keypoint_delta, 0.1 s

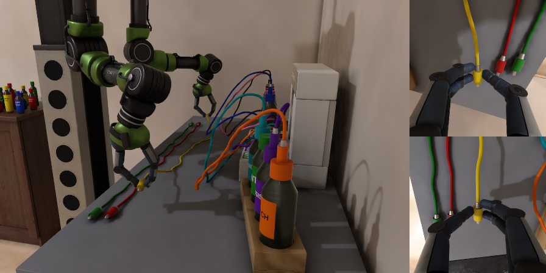R -152 323 701, 17 98 3, 98 -17 -2, 11, tips 0 -15 144, 12 12 146, -12 14 146. L 12 334 1477, 21 98 -3, -96 21 18, 12, tips 0 15 144, 12 -14 146, -12 -14 146. Base. Camera 396, 0 29 96, 100 0 0

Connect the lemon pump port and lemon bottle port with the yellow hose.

R490464485528492532505492538t500510497i500493498m500492497 L466484501533492475509493481t500495498i500504498m500506498 B500500500
